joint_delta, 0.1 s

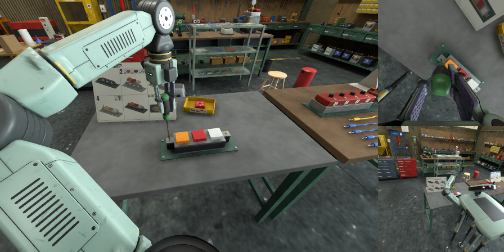R joints -57 119 71 94 59 106 -89, 681 22 223, -1 1 -100, 69 -72 -2, 29. Torso joints 616. Base. Head -7 40. Camera 240 -10 496, 76 -9 -64, -11 -99 0

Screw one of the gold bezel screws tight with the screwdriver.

R495504504501492493196498 T501
